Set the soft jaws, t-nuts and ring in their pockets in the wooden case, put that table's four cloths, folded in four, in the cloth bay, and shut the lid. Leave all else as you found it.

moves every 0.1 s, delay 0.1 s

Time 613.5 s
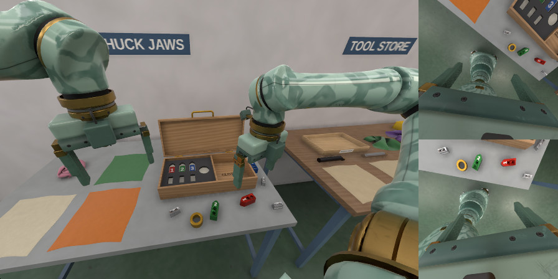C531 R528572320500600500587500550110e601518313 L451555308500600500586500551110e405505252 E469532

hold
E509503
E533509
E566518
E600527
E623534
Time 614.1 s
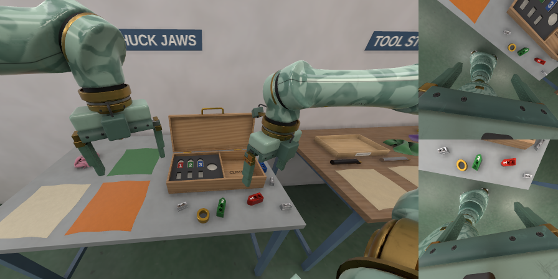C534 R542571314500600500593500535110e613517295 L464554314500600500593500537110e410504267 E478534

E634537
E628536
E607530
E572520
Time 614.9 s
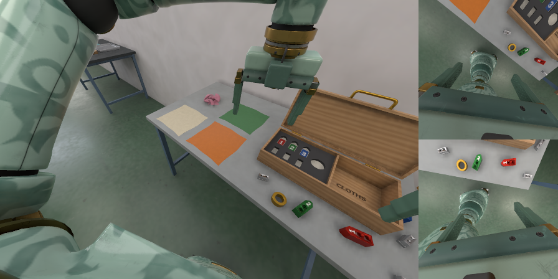C545 R586567264500600500593500464110e627514203 L529550317500600500594500466110e457500318 E520546

hold
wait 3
B503500498
B507500495
R500500501 L500500501 B510501493
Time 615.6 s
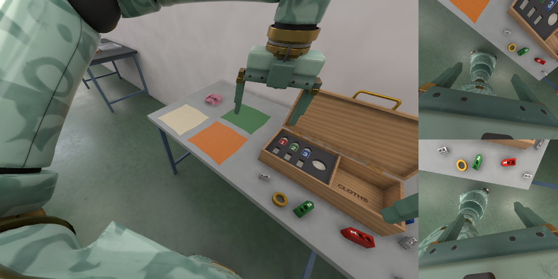C545 R587567264500600501593500464110e627514204 L529550317500600500594500465110e458500319 E520546

B512501492
B515501490
B518501487
B520501485
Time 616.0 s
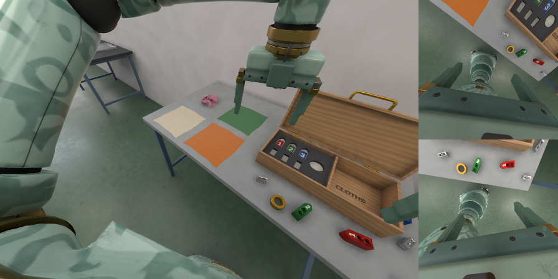C545 R587567264500600500593500464110e627513204 L529550317500600500594500465110e458500319 E520546

B523501484
B525501483
B527501482
B529502480
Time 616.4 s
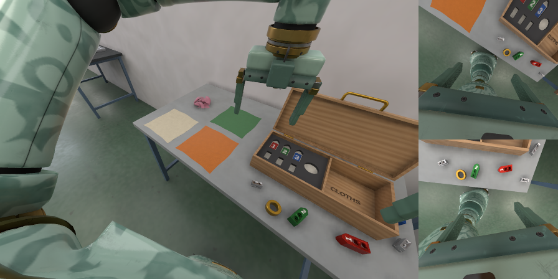C546 R587567264500600500593500464110e627513204 L529550317500600500594500465110e458500319 E520546

B530502479
L500500500 B530501479
B530501479
B531502479
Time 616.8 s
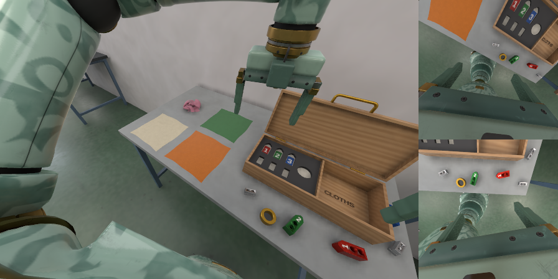C546 R587567264500600500593500464110e627513203 L529550317500600500594500465110e457500318 E520546

B531502479
B530501479
B530501479
B529502480
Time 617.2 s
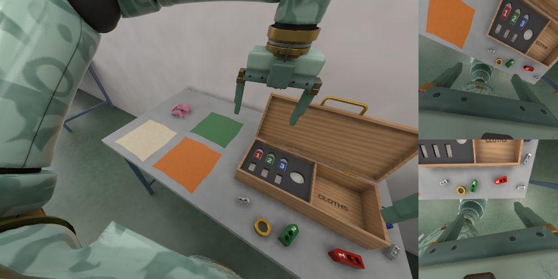C546 R587567264500600500593500464110e627513203 L529550317500600500594500465110e458500319 E520546

B528502481
B525501483
B524501484
B521501485
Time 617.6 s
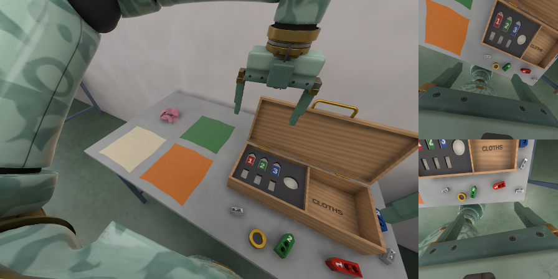C546 R587567264500600500593500464110e627513203 L529550317500600500594500465110e457500317 E520546

B519501486
B516501489
B513501491
B510501493
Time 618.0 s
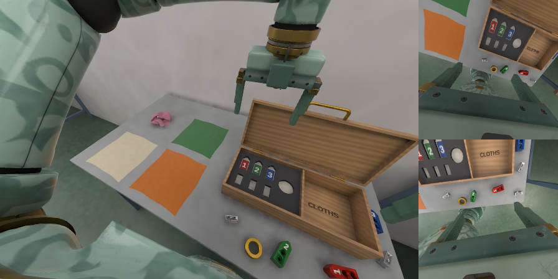C546 R586567264500600500593500464110e626513203 L529550317500600500594500465110e457500317 E520546

B507500495
B504500497
hold
hold
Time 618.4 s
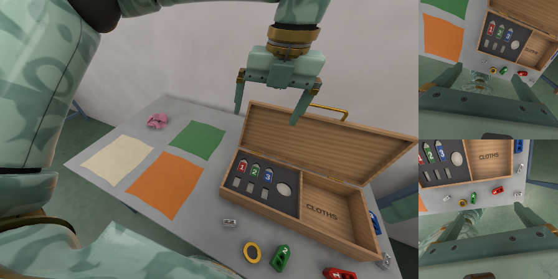C546 R586567264500600500593500464110e626513203 L529550317500600500594500465110e457500318 E520546

hold
hold
hold
E494502
E471508
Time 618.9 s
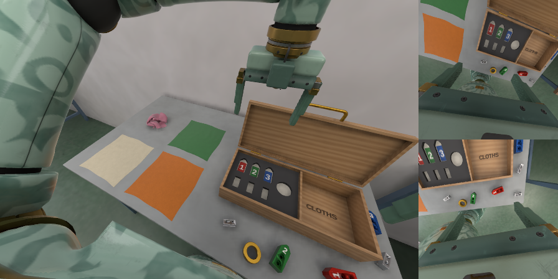C546 R586567264500600500593500464110e627513204 L528550317500600500594500466110e457500317 E520546

E439516
E407523
E391527
E395526
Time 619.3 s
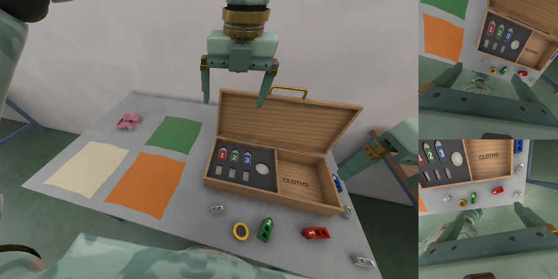C549 R575566286500600500599500489110e630512238 L506549323500600500600500490110e436499305 E505550

E420520
hold
hold
hold
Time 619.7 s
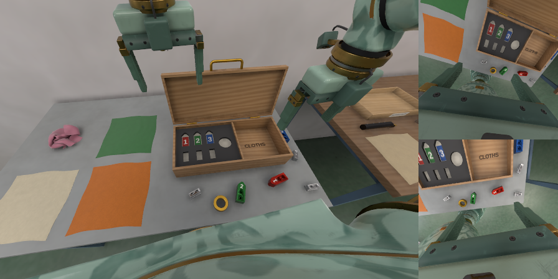C554 R553564310500600500598500522110e621511282 L476548322500600500597500524110e416497282 E486554

hold
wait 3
R501504500500497500500 L495503497500501500500
R502509501500494500494 L490506495
R503514502500490500500e504518505 L485509492500502500500
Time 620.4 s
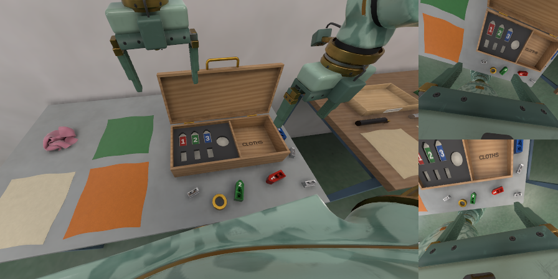C554 R553565311500600500597500525107e620512283 L474548321500600500597500523110e413498281 E486554

R504516502500487500495e505522505 L483510491500503500500
R505518502500485500500e505523504 L480512490500504500500
R505519503500483500495e506521502 L478514489500505500500
R505521503500482500500 L477515488500505500500
